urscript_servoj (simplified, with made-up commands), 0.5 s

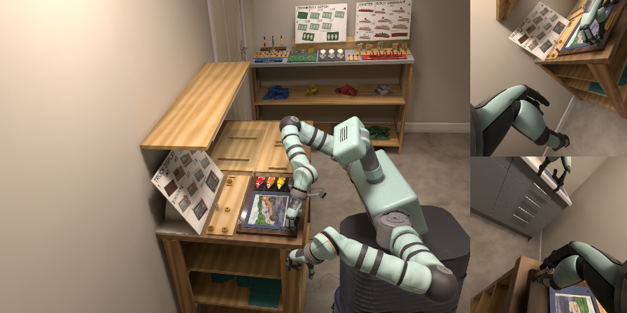R joints 138 48 -89 121 98 -64 85, 450 65 46, 0 0 -100, 70 71 0, 6, tips 13 30 105, 20 48 105, 6 50 106. L joints 115 117 -74 119 138 -75 17, 481 337 110, 0 0 -100, -82 57 0, 41, tips 13 -2 104, 12 -76 105, 5 -37 62. Torso joints 86. Base. Camera 630 1187 1085, 1 -85 -53, -99 5 -10
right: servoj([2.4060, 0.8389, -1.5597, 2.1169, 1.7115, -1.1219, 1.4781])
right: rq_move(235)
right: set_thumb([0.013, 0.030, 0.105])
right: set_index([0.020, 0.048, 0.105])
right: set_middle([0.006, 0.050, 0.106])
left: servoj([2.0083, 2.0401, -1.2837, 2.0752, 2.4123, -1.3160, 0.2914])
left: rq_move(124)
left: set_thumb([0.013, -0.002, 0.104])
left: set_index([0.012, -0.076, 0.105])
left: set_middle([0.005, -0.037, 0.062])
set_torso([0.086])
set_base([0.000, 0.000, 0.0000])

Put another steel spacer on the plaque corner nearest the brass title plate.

right: servoj([2.4053, 0.8392, -1.5597, 2.1168, 1.7117, -1.1214, 1.4772])
right: rq_move(202)
right: set_thumb([0.013, 0.023, 0.105])
right: set_index([0.020, 0.055, 0.105])
right: set_middle([0.006, 0.058, 0.106])
left: rq_move(123)
left: set_index([0.012, -0.075, 0.105])
left: set_middle([0.006, -0.037, 0.062])
set_base([0.000, 0.000, 0.0002])
